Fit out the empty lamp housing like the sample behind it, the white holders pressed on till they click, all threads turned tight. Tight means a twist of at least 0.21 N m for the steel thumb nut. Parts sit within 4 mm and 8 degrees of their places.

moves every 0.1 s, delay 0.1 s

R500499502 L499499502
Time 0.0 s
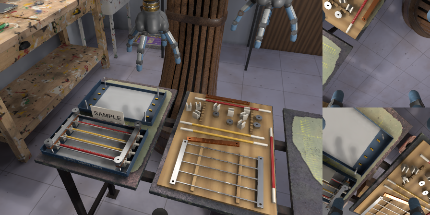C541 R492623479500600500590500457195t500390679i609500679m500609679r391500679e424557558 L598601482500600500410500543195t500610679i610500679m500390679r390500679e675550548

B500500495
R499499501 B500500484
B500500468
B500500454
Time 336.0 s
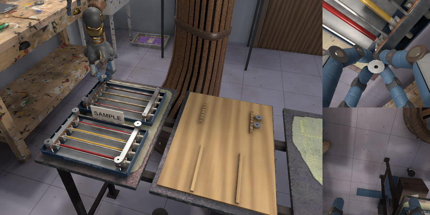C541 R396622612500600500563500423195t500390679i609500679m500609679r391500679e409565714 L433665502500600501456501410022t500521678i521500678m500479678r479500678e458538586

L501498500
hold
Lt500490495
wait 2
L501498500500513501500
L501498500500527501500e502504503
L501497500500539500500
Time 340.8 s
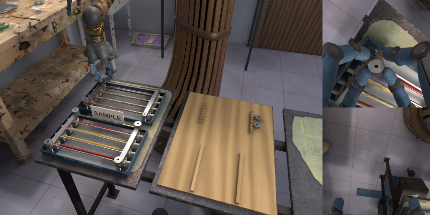C541 R396622612500600500563500423195t500390679i609500679m500609679r391500679e409564714 L432664502500600500534500594035t500528678i527500678m500473678r473501679e471564595

L501499500500451500500e489481495
L501499500500451500500
L501499500500451500500
L502499500500451500500e491483494
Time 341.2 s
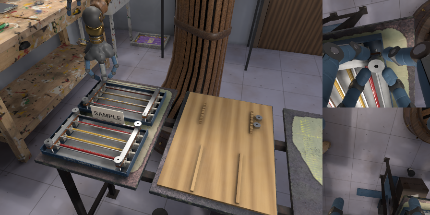C541 R396622612500600500563500423195t500390679i609500679m500609679r391500679e409564714 L432664502500600500461500592035t500528678i528500678m500473678r473501679e466556593

L501499500500451500500
L501499500500451500500
L501499500500451500500e493485494
L502499500500451500500
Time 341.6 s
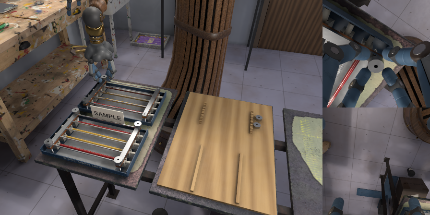C541 R396622612500600500563500423195t500390679i609500679m500609679r391500679e409564714 L432664502500600501409500541035t500528678i528500678m500473678r473501679e463549591

L501499500500451500500
L502499500500451499500e494487493
L501499500500451500500
L501499500500451500500
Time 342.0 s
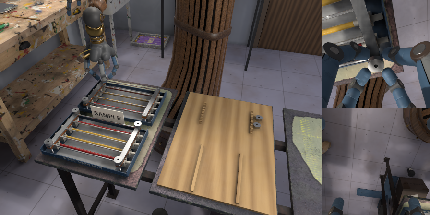C541 R396622612500600500563500423195t500390679i609500679m500609679r391500679e409565714 L432664502500600501405500468035t500528678i528500678m500473678r473501679e460543589

L502499500500455500500t500496500i496500500m500504500r504499500e496490494
L502499500500462500500
L501499500500473500500t500496500i496500500m500504500r504500500
L501499500500487499500t500496500i496500500m500504500r505500500
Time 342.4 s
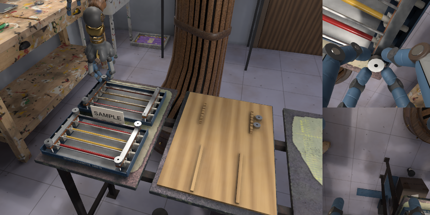C541 R396622612500600500563500423195t500390679i609500679m500609679r391500679e409564714 L432664502499600500446500416030t500525678i525500678m500475679r475500679e458538587

Lt500496500i496500500m500504500
L501500500500500500500t500501500i501500500m500505500r505500500
Lt500498499i496500498m500504498r503500498
L502500500t500493496i489500494m500510494r509500494
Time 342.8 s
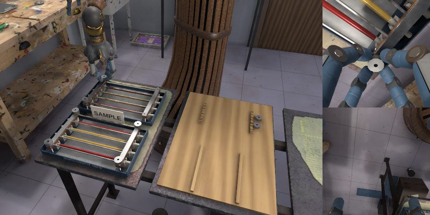C541 R396622612500600500563500423195t500390679i609500679m500609679r391500679e409565714 L432664502500600500456500410025t500523679i524500679m500478680r479500679e458538586

Lt500489494i483499491m500515491r514500491
L501499500500506500500t500492496i487499494m500511494r511500494
L501499500500519500500i488499495e501503500
L502499500500532501500
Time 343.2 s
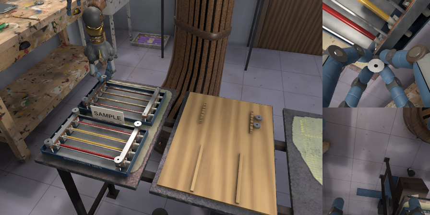C541 R396622612500600500563500423195t500390679i609500679m500609679r391500679e409565714 L432665502500600500449500414023t500521678i522500678m499479678r480501678e458538586

L501499500500542501500t500492496i488501494m503512494r512499494
L501499500500547500500t500490495i486502492m503514492r514498493e504512504
L501499500500548500500t500489495i484502491m503516491r516498492
L501499500500549500500
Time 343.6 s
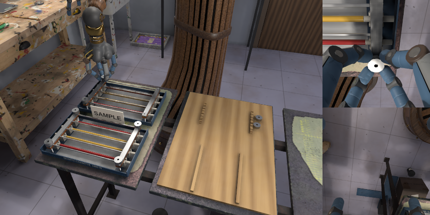C541 R396622612500600500563500423195t500390679i609500679m500609679r391500679e409564714 L432665502500600500405500469022t500521678i521500678m498479678r480501678e460543589

L501499500500549501500m503517491e504513502
L501499500501549501500m504517491
L501499500500549500500
L501499500500549500500e506515503
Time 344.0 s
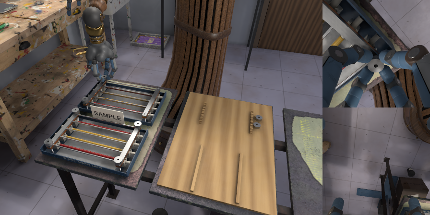C541 R396622612500600500563500423195t500390679i609500679m500609679r391500679e409564714 L433665502500600500406500534022t500520678i521500678m498479678r480501678e462547591

L501499500500549500500
L501499499500550500500
L501499500500550501500e507516502
L501499500501549501500t500490494i484503491r516497491
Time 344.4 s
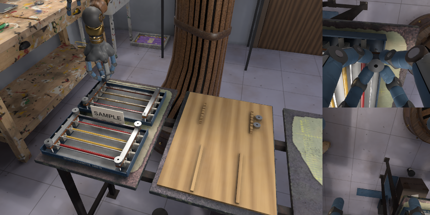C541 R396622612500600500563500423195t500390679i609500679m500609679r391500679e409564714 L433665502501600500463501593022t500520678i521500678m499479678r480501678e466556594

L501499500501549500500
L500499500500549500500e509518502
L500498500500549501500
L501498500500550501500
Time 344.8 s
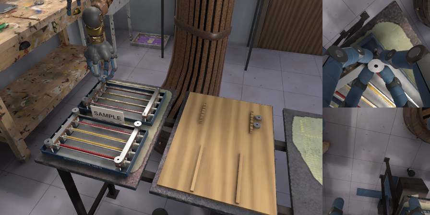C541 R396622612500600500563500423195t500390679i609500679m500609679r391500679e409565714 L433665502501600500527500596022t500521678i521500678m499479678r480500678e469562595

L501499500500551500500e511520499
L501498500500551500500
L501498500500551500500i484502492m505517491
L501498501500552500500e513522496
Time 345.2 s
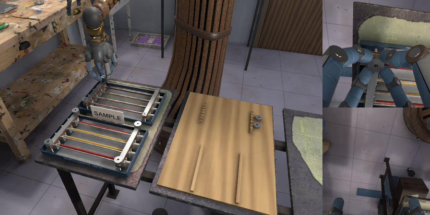C541 R396622612500600500563500423195t500390679i609500679m500609679r391500679e409564714 L433665502500600499586500550022t500521678i521500678m499479678r480500678e475571595

L501498501501552500500
L501499501501551501500
L501499501501551501500t500490495i485502492m504516491r515498492e515522493
L501498501500546500500t500495497i493501496m502508496r507499496
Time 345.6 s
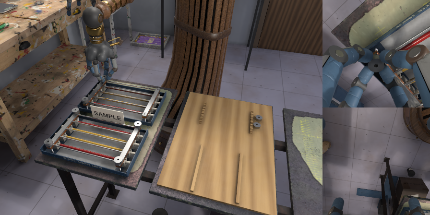C541 R396622612500600500563500423195t500390679i609500679m500609679r391500679e409564714 L432665502500600500597500475022t500521678i521501678m499479678r480500678e482582594

L501498500500538500500t500500499i500499500m500499500r500499500e511515493
L502498500500525501500t500501500i501500500r499500500
L502498500500511501500t500501500i501500500m500498500r498500500
L502499500500494500500t500502500i502501500m500498500r498500500
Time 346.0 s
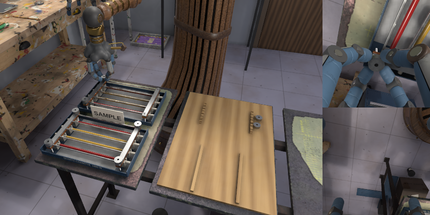C541 R396622612500600500563500423195t500390679i609500679m500609679r391500679e409564714 L432664502500600499574500432025t500523678i523500679m499478679r478500679e487589592

L502500500500479500500t500503500i503500500m500496500r497500500
L501500499500465500500e485482504
L501499499500455500500
L501499500500450500500i501500500m501498500r498500500e481474505
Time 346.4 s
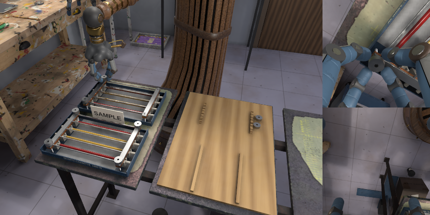C541 R396622612500600500563500423195t500390679i609500679m500609679r391500679e409564714 L432664502500600500593500465032t500526678i526500679m499475678r475500679e484586593

L502499500500448500500t500501500i501500500r498500500
L501499500500448500500i502500500
L502499499500449500500e484476501
L502499500500449500500m500499500r499500500
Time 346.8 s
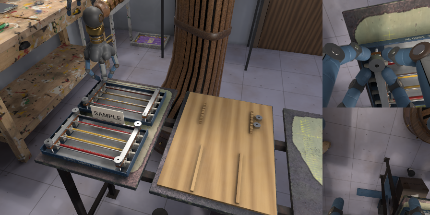C541 R396622612500600500563500423195t500390679i609500679m500609679r391500679e409564714 L432665502500600500591500541034t500527678i527500679m500473678r473500679e477575595

L501499500500448500500
L501499500500449499500e486478497
L501498500500450500500
L501499500500451500500e488479497
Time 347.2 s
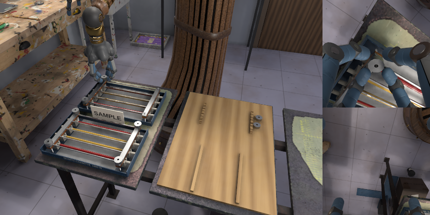C541 R396622612500600500563500423195t500390679i609500679m500609679r391500679e409564714 L432664502500600500536500593035t500527678i528500679m500472678r473500679e471565595

L502499500500451500500
L501499500500451500500
L501499500500451500500e491483494
L501499500500451500500
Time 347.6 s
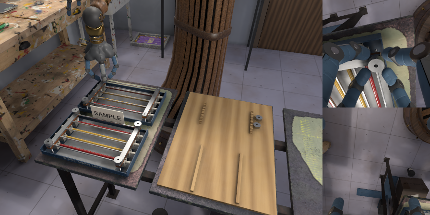C541 R396622612500600500563500423195t500390679i609500679m500609679r391500679e409564714 L432664502500600500455500589035t500527678i528500679m500472678r473500679e465555593

L501499500500451500500
L502499500500451499500e492484494
L502499500500451500500
L501499500500451500500
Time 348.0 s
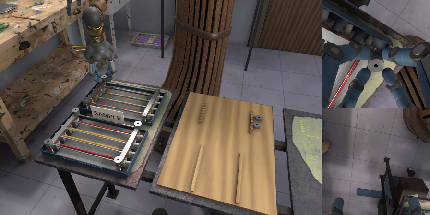C541 R396622612500600500563500423195t500390679i609500679m500609679r391500679e409565714 L432664502500600501410500543035t500527678i528500679m500472678r473500679e463549591

L501499500500451500500e494486493
L501499500499451500500
L502499500500451500500
L502499500500451500500e494488492
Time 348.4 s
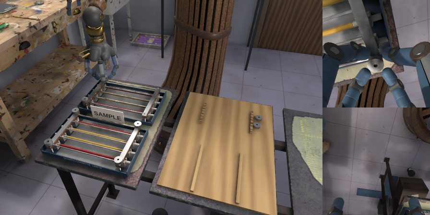C541 R396622612500600500563500423195t500390679i609500679m500609679r391500679e409564714 L432664502500600500405500470035t500527678i528500679m500472678r473500679e460543589

L501499500500451500500t500499500i499500500m500501500r501500500
L501499500500457500500t500496500i495500500m500504500r505500500
L502499500500465500500
L502499500500479499500t500496500i495500500m500504500r505500500
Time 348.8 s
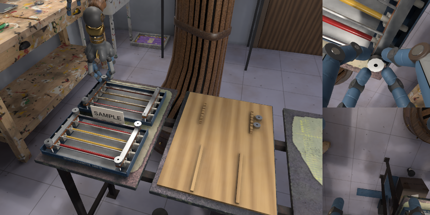C541 R396622612500600500563500423195t500390679i609500679m500609679r391500679e409565714 L432664502499600500445500417031t500525679i525500679m500474679r475500679e458538587

L502499500500492499500t500496500i495500500m500504500r505500500
L501500500t500501500i495500500m500504500r505500500
L501500500t500501500i500499500m500505500r500500499
Lt500496498i494500497m500505498r506500497
Lt500490496i487500493m500511494r513500493
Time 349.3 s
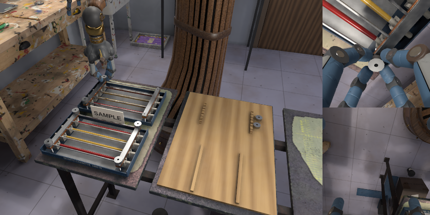C541 R396622612500600500563500423195t500390679i609500679m500609679r391500679e409565714 L433664502500600500456500410026t500524679i523500680m500478679r478500679e458537586

Lt500487494i481499490m500517490r519500490
Li481499490
hold
L501500500
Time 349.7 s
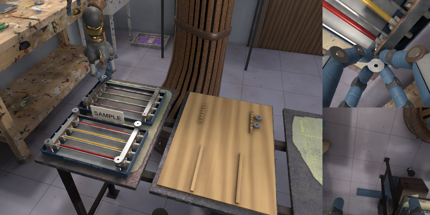C541 R396622612500600500563500423195t500390679i609500679m500609679r391500679e409565714 L432664502500600500456500410022t500521678i521500679m500479678r480500678e458538586

hold
hold
L501500500500513501500e500500499
L501500500500528501500
